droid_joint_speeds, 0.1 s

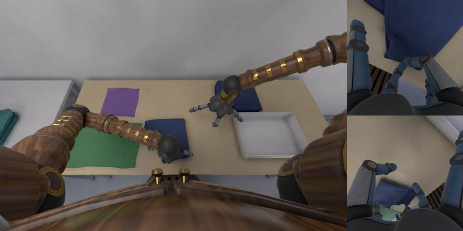R joints 50 102 -132 129 71 -50 -84, 474 -261 965, -1 0 -100, -97 25 1, 70, tips 0 -45 179, 146 0 158, 0 45 179, -146 0 157. L joints 34 54 -129 134 31 -95 -78, 295 4 879, 14 -2 -99, 98 -16 14, 0, tips 0 8 174, 129 0 171, 0 -5 171, -117 0 176. Torso joints 480. Base. Camera 101 -4 1705, 47 -1 -88, -3 -100 0

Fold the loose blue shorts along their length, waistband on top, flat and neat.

[0.00, 0.00, 0.00, 0.00, 0.00, 0.00, 0.00, 0.64, 0.000, 0.000, 0.000, 0.000, 0.000, 0.000, 0.000, 0.000, 0.000, 0.000, 0.000, 0.000, 0.00, 0.00, 0.00, -0.01, 0.00, 0.01, 0.00, 0.97, 0.000, 0.110, 0.090, 0.084, 0.000, -0.066, 0.000, -0.167, 0.139, -0.148, 0.000, -0.099, 0.000, 0.000, 0.000, 0.00]
